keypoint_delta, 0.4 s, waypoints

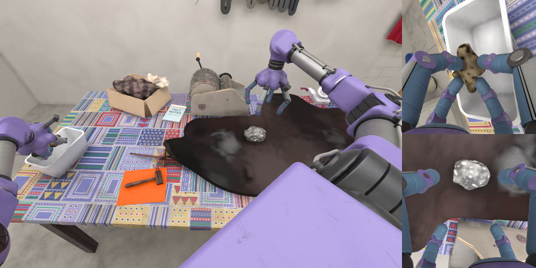R 292 523 710, -5 100 -9, -84 1 54, 126, tips 0 -73 179, 72 0 179, 0 73 179, -73 0 179. L -671 614 560, -28 79 55, 96 18 22, 40, tips 0 32 178, 26 0 177, 0 -28 177, -27 0 177. Camera 1532, 0 71 71, 100 0 0

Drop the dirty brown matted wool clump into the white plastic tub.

R501501499496500503503499499t500500500i500500500m500499500r500500500 L497506496549507507471501493t500524501i529500502m500473502r472500502
